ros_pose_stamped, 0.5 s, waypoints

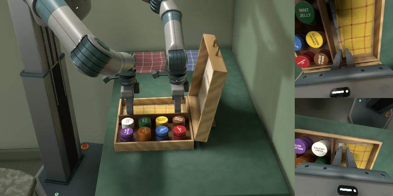R 377 -235 830, 0 0 -100, -23 97 0, 15. L 569 -193 829, 0 0 -100, -22 97 0, 15. Base. Camera 811 -1515 1751, -23 82 -52, 97 24 -5
right_pose: {position: {x: 0.3774, y: -0.2350, z: 0.8300}, orientation: {x: 0.113, y: -0.994, z: -0.001, w: 0.002}}
right_gripper: {position: 0.0147}
left_pose: {position: {x: 0.5687, y: -0.1928, z: 0.8285}, orientation: {x: -0.113, y: 0.994, z: -0.001, w: 0.001}}
left_gripper: {position: 0.0150}
base: {forward: 0.0000, left: 0.0000, turn_left: 0.000}

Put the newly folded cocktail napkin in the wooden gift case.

right_pose: {position: {x: 0.3798, y: -0.2448, z: 0.8340}, orientation: {x: 0.112, y: -0.994, z: -0.002, w: 0.001}}
left_pose: {position: {x: 0.5706, y: -0.2006, z: 0.8325}, orientation: {x: -0.113, y: 0.994, z: -0.002, w: 0.001}}
base: {forward: 0.0000, left: 0.0003, turn_left: 0.001}
